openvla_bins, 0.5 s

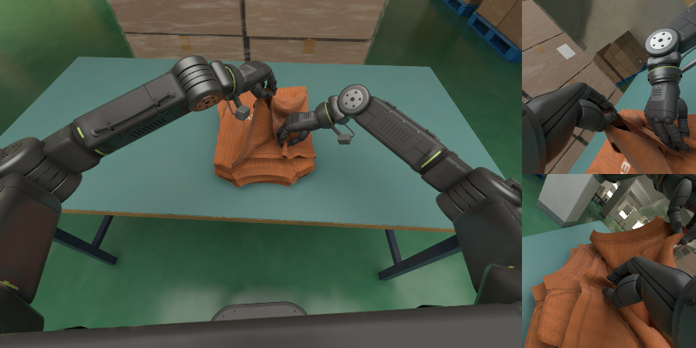R 74 -83 631, -27 53 81, -96 -25 -16, 0, tips 14 41 100, 18 52 106, 4 51 106, -10 44 102, -23 45 92. L 17 -190 537, 34 19 92, -58 81 5, 0, tips 15 -41 102, 19 -50 107, 5 -44 105, -11 -40 103, -23 -41 92. Base. Head -3 55. Camera 551, 0 -57 -82

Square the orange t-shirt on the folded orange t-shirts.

125 128 127 128 129 127 0 126 115 137 128 136 132 128 132 130 128 131 128 128 130 128 128 128 128 128 128 128 0 128 128 128 128 128 128 128 128 128 128 128 128 128 128 128 128 128 128 128 128
